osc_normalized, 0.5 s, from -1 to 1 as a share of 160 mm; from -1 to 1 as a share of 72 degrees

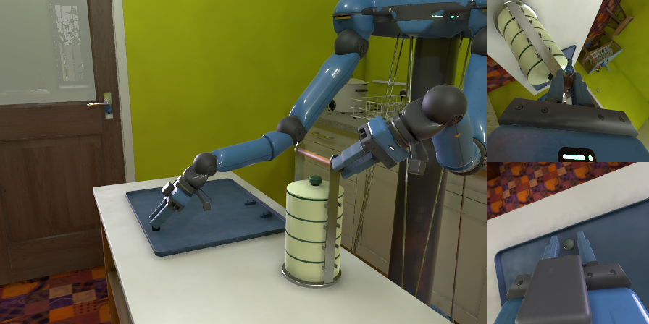R 742 -467 34, 58 -39 -72, -56 -83 0, 37. L 670 96 290, 25 -75 -62, 70 -30 65, 20. Base. Camera 1426 502 533, -72 -65 -27, -67 74 0

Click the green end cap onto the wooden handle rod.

[0.009, -0.010, -0.037, 0.000, 0.000, 0.000, 1.00, -0.003, 0.000, 0.003, 0.000, 0.000, 0.000, 1.00, 0.000, 0.000, 0.000]
